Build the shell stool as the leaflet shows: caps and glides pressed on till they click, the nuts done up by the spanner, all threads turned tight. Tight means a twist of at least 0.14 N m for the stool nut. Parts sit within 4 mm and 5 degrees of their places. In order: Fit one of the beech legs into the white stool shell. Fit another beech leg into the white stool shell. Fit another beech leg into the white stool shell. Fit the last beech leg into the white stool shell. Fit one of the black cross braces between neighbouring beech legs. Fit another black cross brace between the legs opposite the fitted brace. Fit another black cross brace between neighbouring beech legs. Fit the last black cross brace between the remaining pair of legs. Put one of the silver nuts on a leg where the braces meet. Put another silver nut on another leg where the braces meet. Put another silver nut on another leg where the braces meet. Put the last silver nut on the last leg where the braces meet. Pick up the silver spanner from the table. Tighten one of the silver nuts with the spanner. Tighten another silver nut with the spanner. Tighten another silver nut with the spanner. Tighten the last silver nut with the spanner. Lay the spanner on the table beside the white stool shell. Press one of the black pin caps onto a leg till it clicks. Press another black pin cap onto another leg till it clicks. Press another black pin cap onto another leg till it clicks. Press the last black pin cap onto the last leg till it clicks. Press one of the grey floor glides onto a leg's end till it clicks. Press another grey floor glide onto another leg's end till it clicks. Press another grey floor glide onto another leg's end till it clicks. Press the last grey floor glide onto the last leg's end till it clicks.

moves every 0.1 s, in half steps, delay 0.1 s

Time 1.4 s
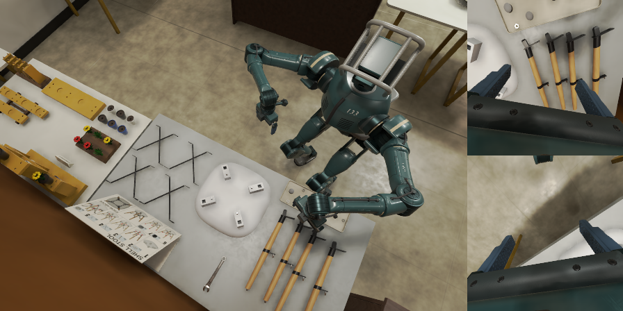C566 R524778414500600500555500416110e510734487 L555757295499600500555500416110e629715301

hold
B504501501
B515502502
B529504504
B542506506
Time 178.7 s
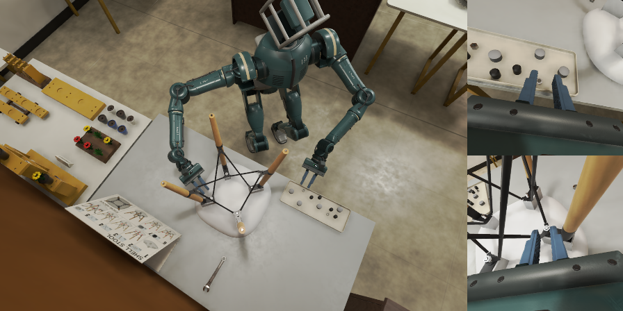C566 R451787331558552437426502433018e421743439 L571807342458553426413500550026e641763438

hold
L499508494
L499520487
L498530480
L498532480
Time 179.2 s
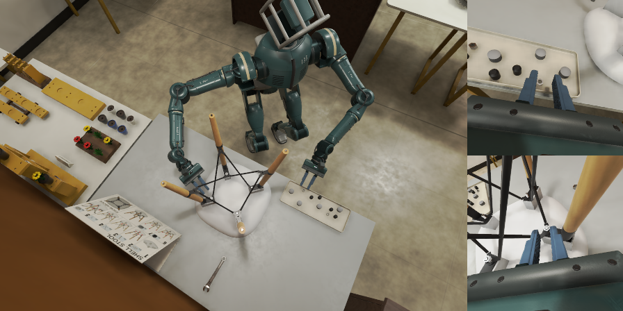C566 R451787331558552437426502433018e421743439 L570810340458553427413500550026e639764436

L496528486
L498520492
L498510497
L500504500
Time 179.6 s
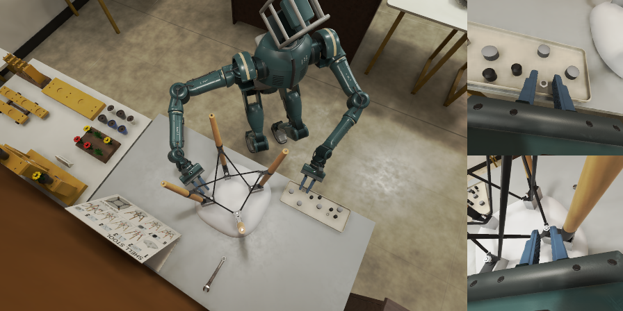C566 R451787331558552437426502433018e421743439 L570815337458553427413500550026e635766435

hold
hold
hold
L502500499500500500474
hold
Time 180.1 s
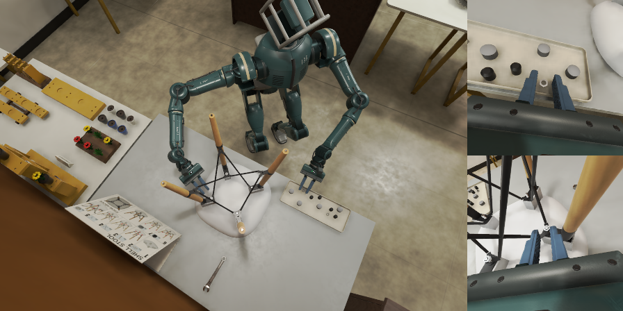C566 R451787331558552437426502433018e421743439 L570815337458553426413500550026e635766436

hold
hold
hold
hold
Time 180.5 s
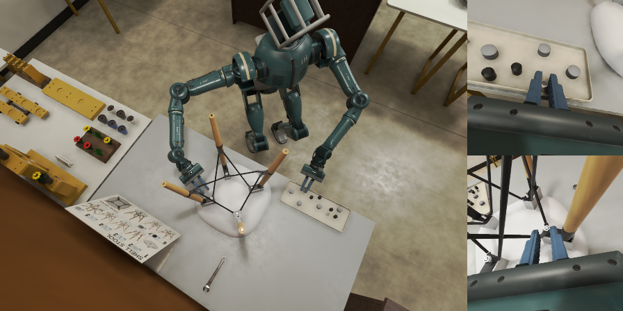C566 R451787331558552437426502433018e421743439 L570815337458553426413500550012e635766436

hold
hold
R490504499485502502500 L500472500
R479508500471506505500 L504448500502500499500
R467502514465514511500 L524448502511502496500
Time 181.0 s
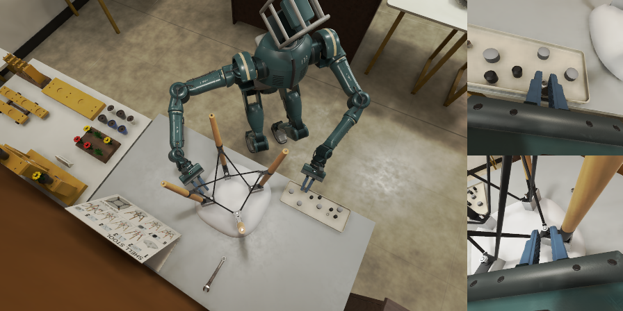C566 R449788331556545431424493435018e420743442 L570810337458553427413500550012e637763435

R457492529466520517500 L544460505523506492500e519434494
R453482539478520526500 L556464509522516490500e525454504
R453472543493520532500 L556470514516528491500
R458464536503516533500e496452549 L554472513510532494500
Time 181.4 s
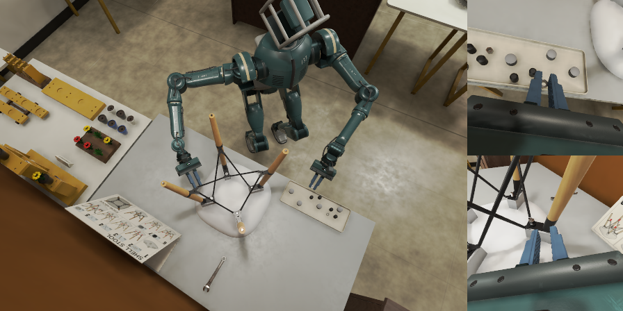C566 R439784339536541416419469450018e417738456 L582802339455566440419499559012e643753436

R468464509511504531500e503450510 L543478515507530496500
R473472485519498528500e508458474 L535484512504526495500
R474482471526490529500e509488451 L526490508502520496500
R472484459530478529500 L514494504
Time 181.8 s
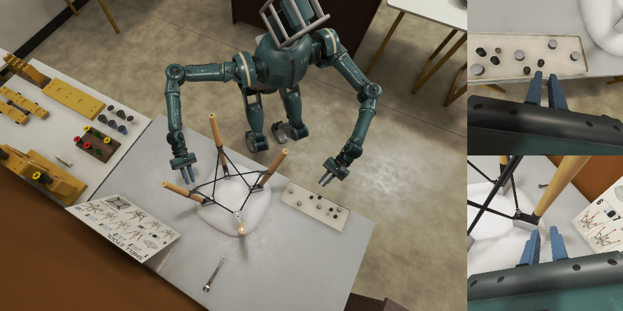C566 R433778338526559423429458444018e418730453 L590797341447570452432499574012e645754438

R470494460529466523500
R472512475516458512500
R478522490502454499500
R485522502492462493500
